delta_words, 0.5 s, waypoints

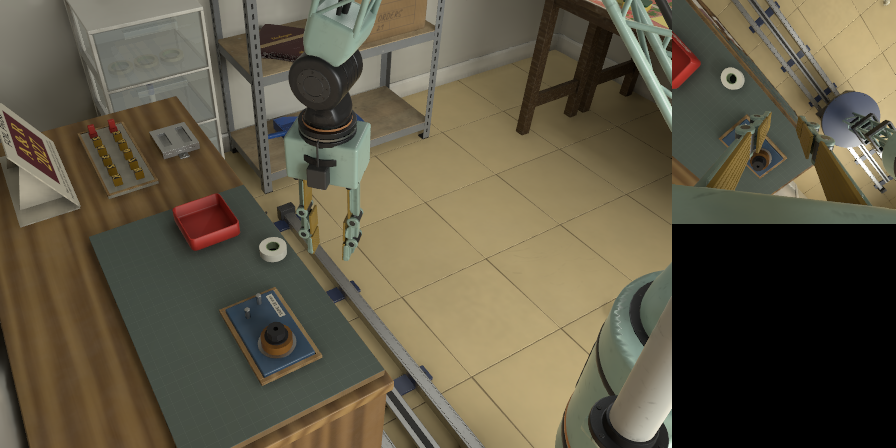R -9 769 816, 1 100 1, 95 -1 -30, 52. Camera 921, 0 67 75, 100 0 0

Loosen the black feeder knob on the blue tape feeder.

R left 84 down 41 near 126 tipnear 1 cw 20 tipleft 1
